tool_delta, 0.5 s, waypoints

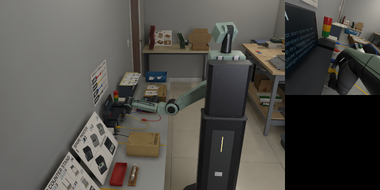R -196 1026 1895, -33 94 13, 23 -5 97, 4, tips 19 40 128, 25 71 131, 8 54 75, -13 52 67. Base. Camera 1059, -1 40 92, 100 3 0

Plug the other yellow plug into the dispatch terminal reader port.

R499500501500500499496t507519491i503480488m500499501r500499500 B500500500
